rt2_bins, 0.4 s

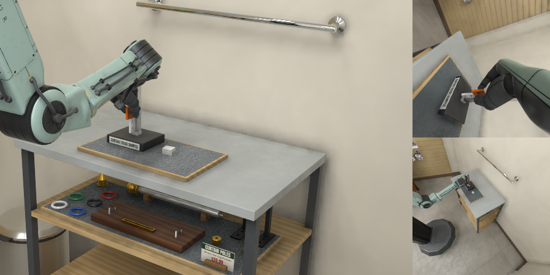R 597 409 109, 53 30 -79, -30 94 16, 5, tips 19 39 149, 21 73 151, 8 52 86, -14 48 79. Camera -107 -873 551, 56 76 -33, 81 -58 5

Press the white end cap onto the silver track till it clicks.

0 123 125 130 128 128 130 245 128 128 128 128 128 128 128 128 130 128 128 128
